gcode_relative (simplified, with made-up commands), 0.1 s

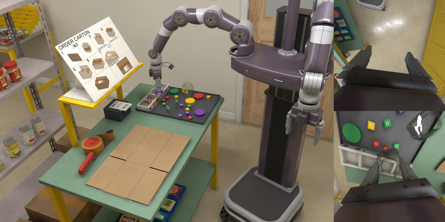R 248 -627 125, 0 1 -100, 69 72 1, 57. L 399 303 304, 0 0 -100, 0 100 0, 94. Base. Camera 1380 639 1080, -57 -61 -56, -69 72 -8

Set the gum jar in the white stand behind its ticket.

T1 G91 G1 X-16.3 Y-14.5 Z0.2 A0.1 B-0.1 C8.1 S46.8
